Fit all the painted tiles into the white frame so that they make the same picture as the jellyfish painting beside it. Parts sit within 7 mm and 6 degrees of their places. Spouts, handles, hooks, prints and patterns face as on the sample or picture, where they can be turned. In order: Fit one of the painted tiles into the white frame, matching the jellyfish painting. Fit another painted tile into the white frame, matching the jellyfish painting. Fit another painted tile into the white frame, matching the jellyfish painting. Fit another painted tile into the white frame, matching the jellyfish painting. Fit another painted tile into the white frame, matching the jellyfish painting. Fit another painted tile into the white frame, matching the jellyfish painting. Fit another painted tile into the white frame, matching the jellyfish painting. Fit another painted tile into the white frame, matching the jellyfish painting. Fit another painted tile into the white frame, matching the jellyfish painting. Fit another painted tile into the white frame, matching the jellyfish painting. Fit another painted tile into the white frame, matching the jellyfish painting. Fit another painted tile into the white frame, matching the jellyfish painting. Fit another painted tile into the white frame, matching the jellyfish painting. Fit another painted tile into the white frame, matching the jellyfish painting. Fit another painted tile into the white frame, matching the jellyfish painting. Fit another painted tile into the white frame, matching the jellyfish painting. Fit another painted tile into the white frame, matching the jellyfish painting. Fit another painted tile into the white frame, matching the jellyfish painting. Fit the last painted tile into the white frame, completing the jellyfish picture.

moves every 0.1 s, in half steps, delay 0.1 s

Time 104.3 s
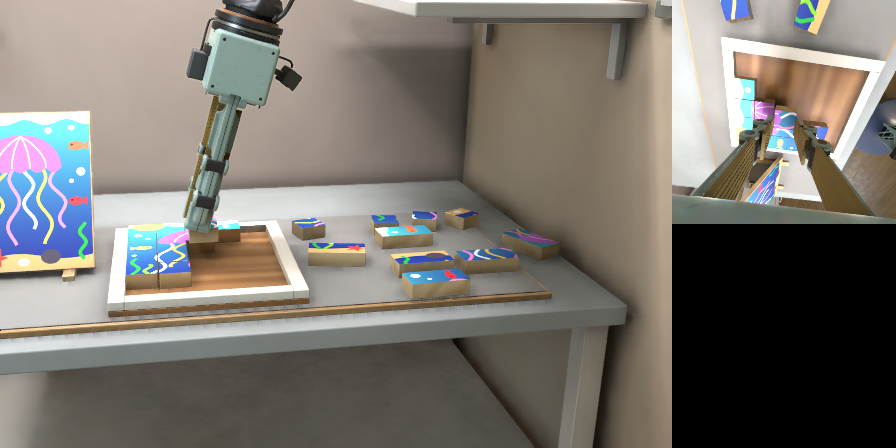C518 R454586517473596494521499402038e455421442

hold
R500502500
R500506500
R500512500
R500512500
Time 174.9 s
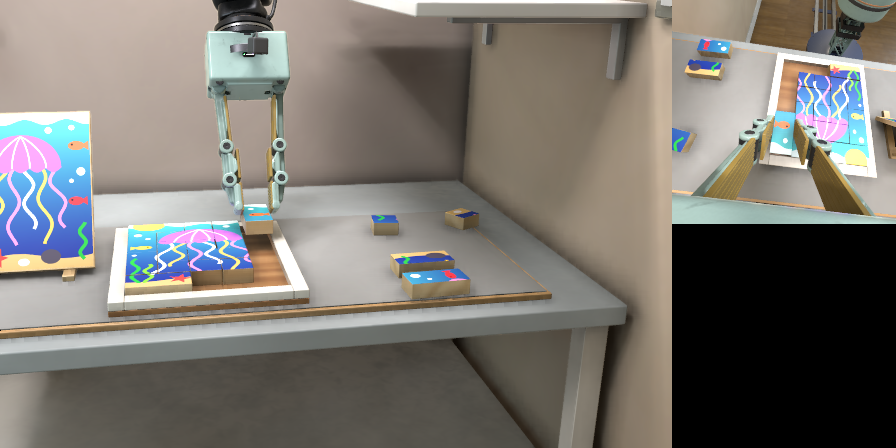C518 R471587536511587451402500479038e445469469

R497512499
R496510500
R496510500
R497510503
R500510504
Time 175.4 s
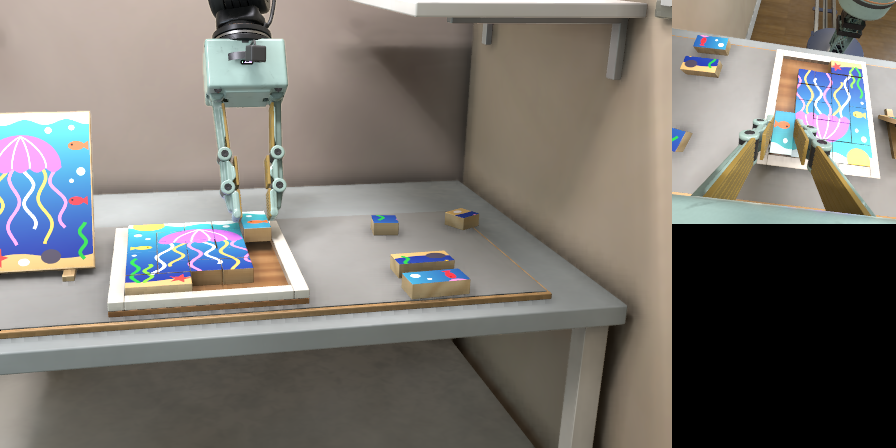C518 R470590536511587451402500479038e445471470

R499508503
R500508500500500500510
R500504500500500500505
hold
R500500500
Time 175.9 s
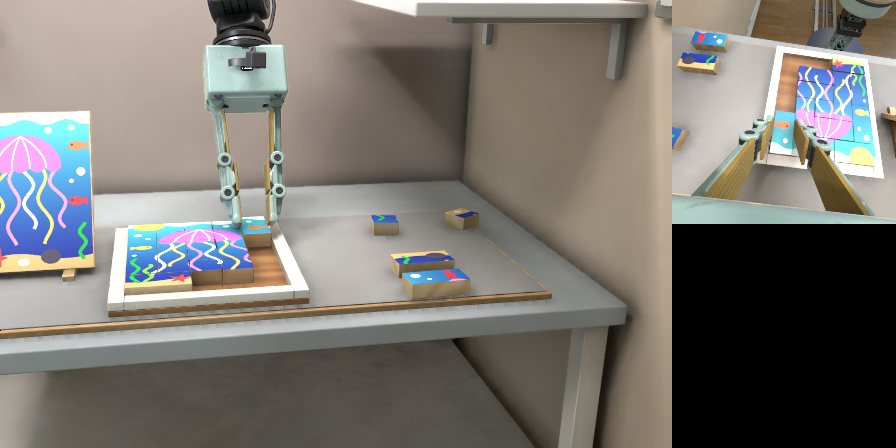C518 R470592537511587451402500479041e445473470

hold
hold
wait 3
R500494500
R503486501500498500507
R511476506499490498500
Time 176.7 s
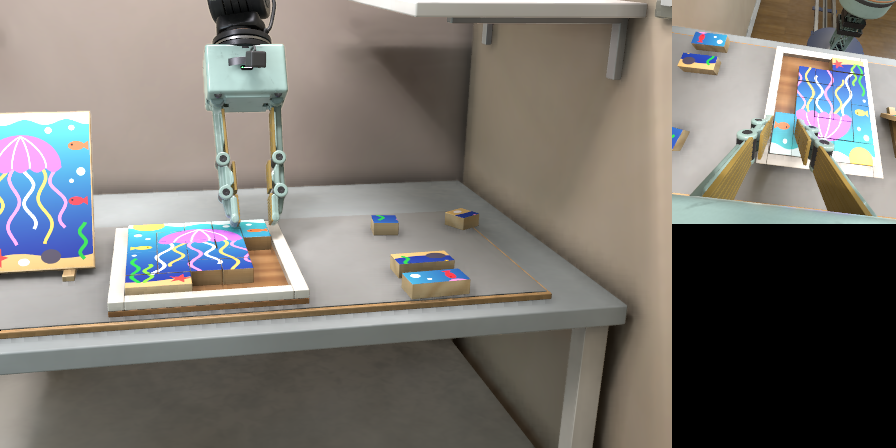C518 R470591537511587451402500479043e445473470

R527470513497478499500
R548470523492460497500
R569474530489446494500
R577482535488438492500
R583484535489434489500
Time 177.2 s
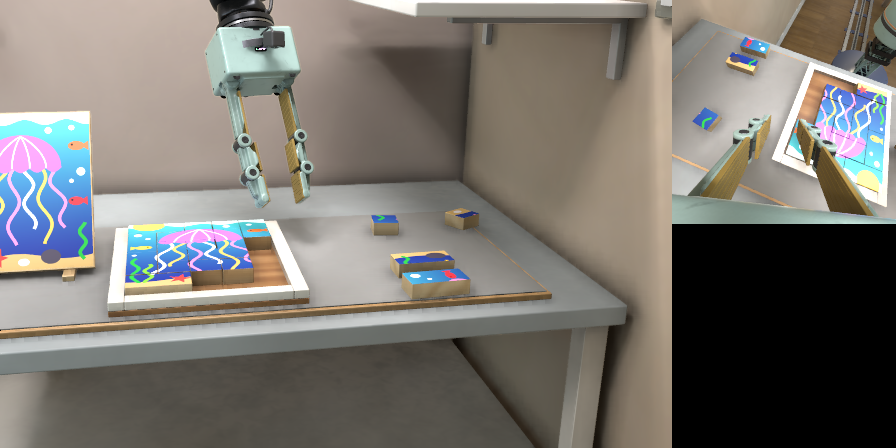C518 R482584542527584453413499450050e443475471

R583490533490432487500
R580494532492432486500
R580494532494434485500
R580494532497434486500
R579498530498436486500
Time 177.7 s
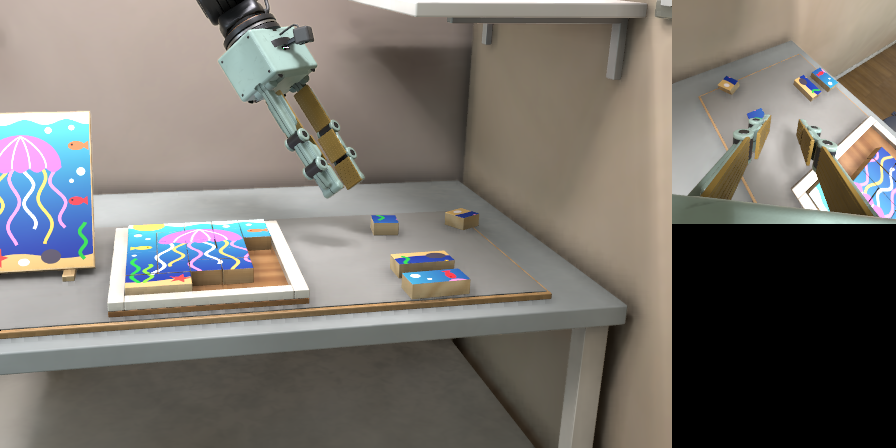C518 R503582550556577469454498411050e441470470

R578498527500438485500
R578500527501438487500
R577502525502438488500
R577502525504438490500
R577506525504438490500
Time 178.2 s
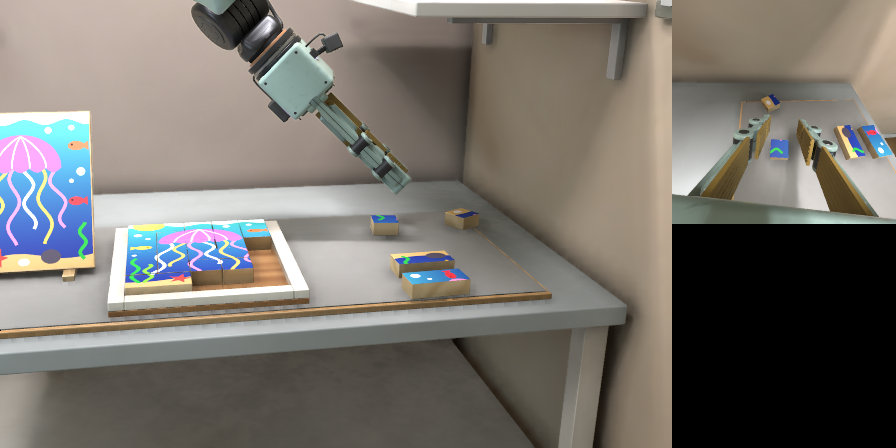C518 R523582557573569503505499400050e445454463

R571508521505444491500
R563510517506450493500
R556512516506456493500
R551512514505460496500
R547516513505464496500
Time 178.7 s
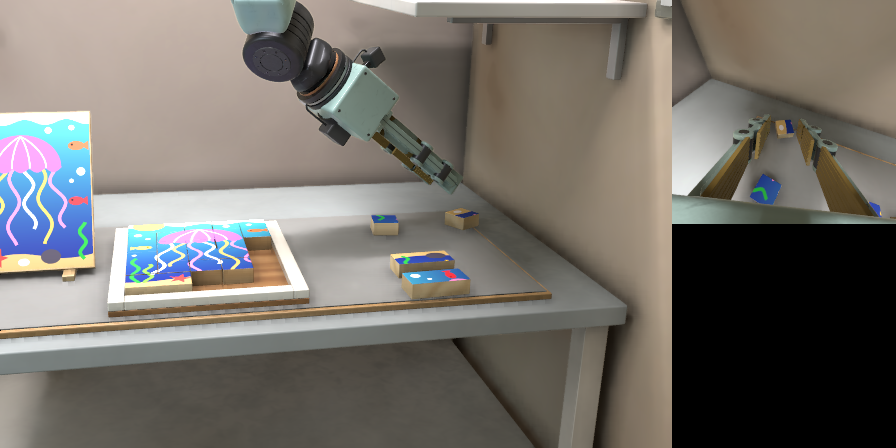C518 R540584562569562536547499412050e459444456

R546520512505466496500
R539528510506470498500
R526530505504480498500
R510526503
R501518502
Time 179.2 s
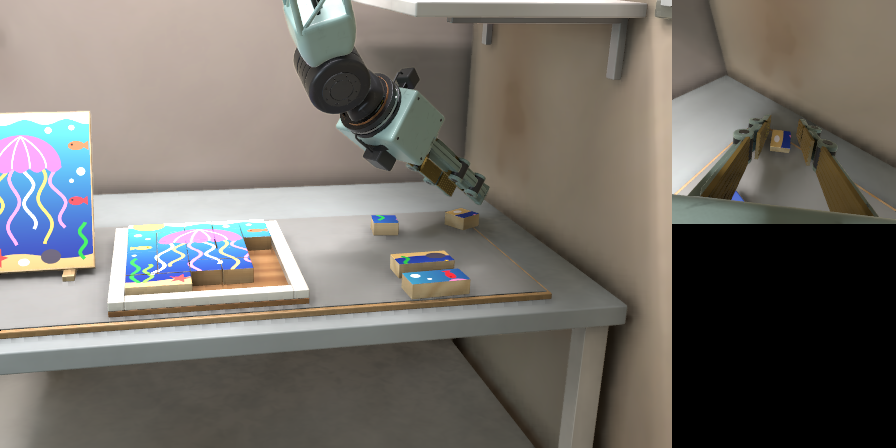C518 R550590565561559553566499425050e472446452

R502510499
R500504500
R500502500500498500500
hold
hold
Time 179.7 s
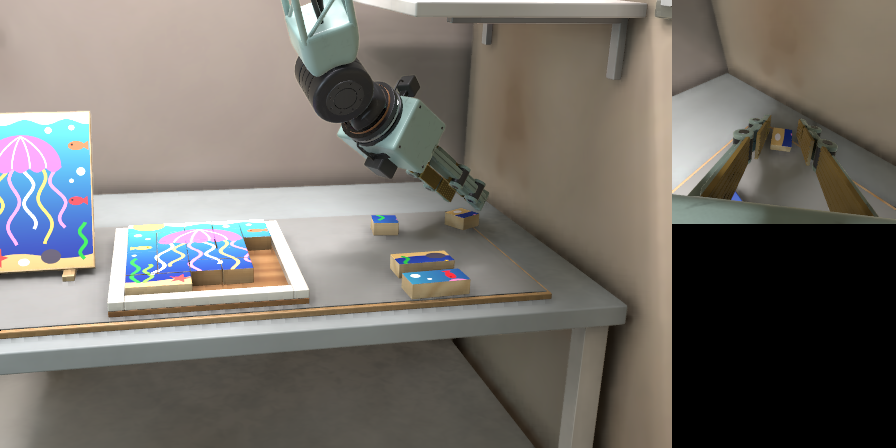C518 R550592565560559554567500426050e473448453

R500502500
R500506500
R500510500501500502500
R500512500
R502510499
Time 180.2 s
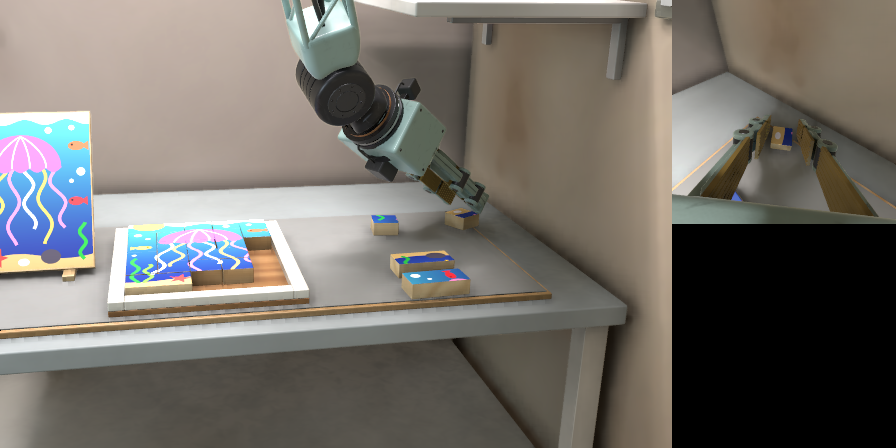C518 R550593565560559554567500426050e474449453

R500510500
R500510500
R500512500
R500510500
R500506500
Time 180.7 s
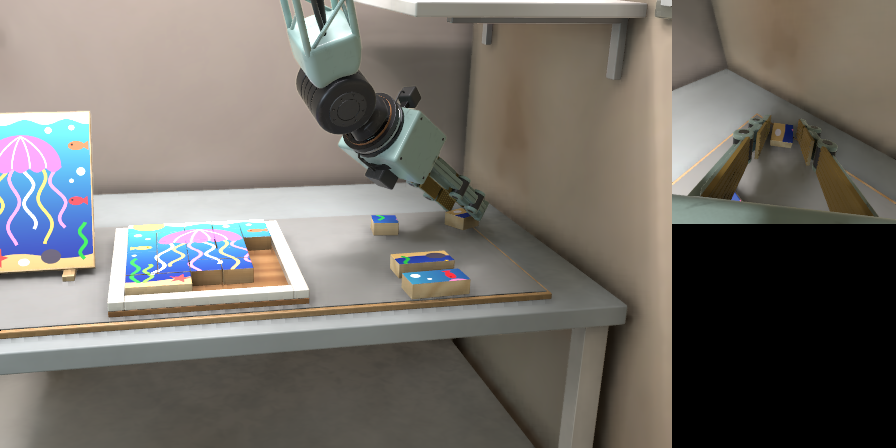C518 R550596565560559554567500426050e474451454

hold
R500500500500500500482
R500500500
R500502500
hold
